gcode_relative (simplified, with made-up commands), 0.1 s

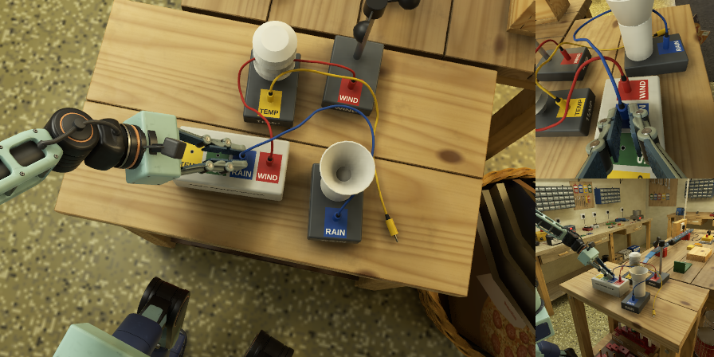R 440 76 87, 42 -62 -67, -83 -55 -1, 13. Base. Camera 255 -83 1025, 19 10 -98, 46 -89 0

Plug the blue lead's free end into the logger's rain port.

G91 G1 X0.0 Y0.0 Z0.0 A0.0 B0.0 C0.0 S0.0
